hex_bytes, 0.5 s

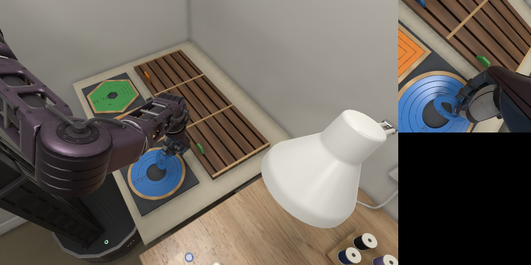R -99 612 363, -51 81 -31, 69 59 43, 2, tips 13 32 104, 20 47 106, 5 46 106, -8 36 47, -18 35 42. Base. Camera 1567, -1 82 58, 100 1 0

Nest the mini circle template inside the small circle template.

8087689498DD7F6806FFF800800800800800800800800800800800800800800800800800800
